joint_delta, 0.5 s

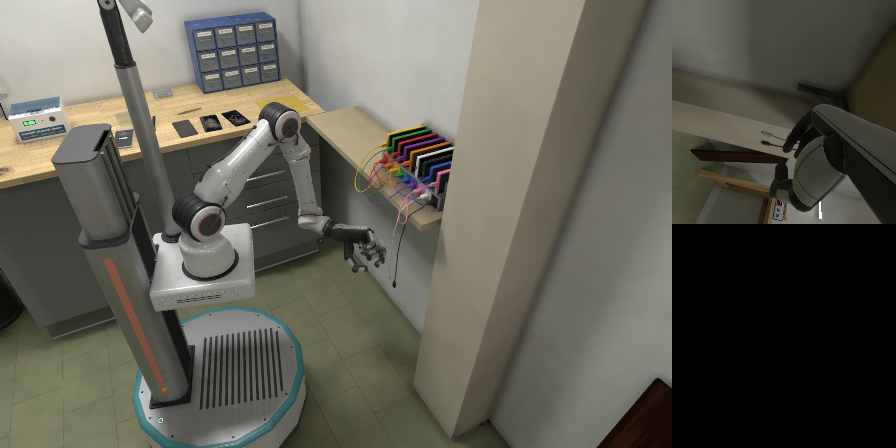R joints -33 53 119 -132 89 76, 582 18 660, 21 -90 -38, 98 17 13, 11, tips 25 44 155, 25 90 157, 9 62 105, -14 57 94, -30 56 85. Torso joints 392. Base. Camera 271 -1059 1728, 13 78 -61, 98 -18 -1

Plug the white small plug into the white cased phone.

R516579444411505425499t500501500i500499500m500500499r500500499l500500500 B500500500
